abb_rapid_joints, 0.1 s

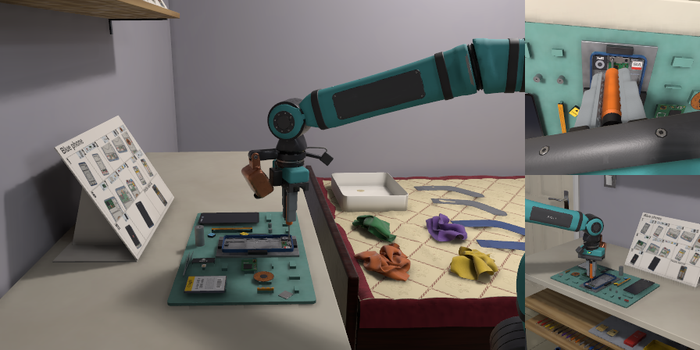R joints 18 -6 114 0 72 -41, 560 -159 886, 1 0 -100, -39 92 0, 15. Base. Camera 538 821 1274, 8 -95 -29, -100 -8 -1
MoveAbsJ [17.7,-5.8,113.6,0.1,71.8,-40.8], vmax, fine, tool0;
g_MoveTo 14.9;
Set_base [0.0,0.0,0.0];

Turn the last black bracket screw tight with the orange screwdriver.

MoveAbsJ [17.6,-5.7,113.6,-0.2,72.1,-45.5], vmax, fine, tool0;
g_MoveTo 0.5;
Set_base [0.0,0.1,0.0];
